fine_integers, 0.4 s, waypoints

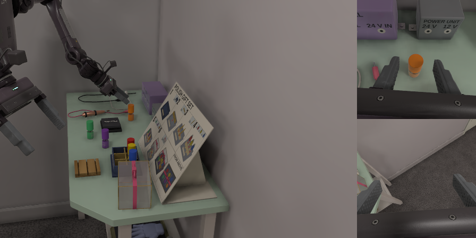R 407 -400 369, 67 -13 -73, -19 -98 0, 110. L 418 473 107, 74 16 -65, 22 -98 0, 52. Base. Camera 701 -1079 741, -2 91 -42, 100 5 6
40725,-39982,36851,28496,-2729,11189,11000,41797,47312,10740,-27617,-3129,-12628,5177,0,0,0

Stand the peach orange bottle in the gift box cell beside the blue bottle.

40741,-39966,36853,28494,-2732,11205,11000,44024,47851,7263,-27590,-2954,-12645,5177,-5,1,0
